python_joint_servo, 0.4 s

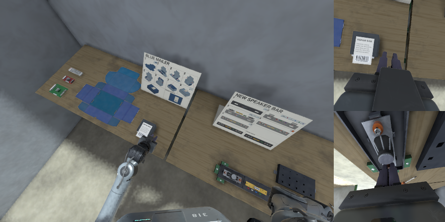R joints 1 30 119 40 19 -35 -14, -135 -815 41, -24 -41 -88, 87 -50 0, 8. L joints -25 10 -23 118 -7 -57 -1, 352 70 173, 49 -31 -82, -53 -84 0, 16. Torso joints 637. Base. Head -4 68. Camera 217 -4 945, 37 -3 -93, -7 -100 0
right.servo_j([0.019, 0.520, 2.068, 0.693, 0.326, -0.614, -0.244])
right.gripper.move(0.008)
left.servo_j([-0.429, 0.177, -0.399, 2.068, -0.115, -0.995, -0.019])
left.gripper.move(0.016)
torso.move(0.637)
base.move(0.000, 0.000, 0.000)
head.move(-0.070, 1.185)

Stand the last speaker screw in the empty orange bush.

right.servo_j([0.014, 0.525, 2.072, 0.675, 0.321, -0.604, -0.239])
right.gripper.move(0.000)
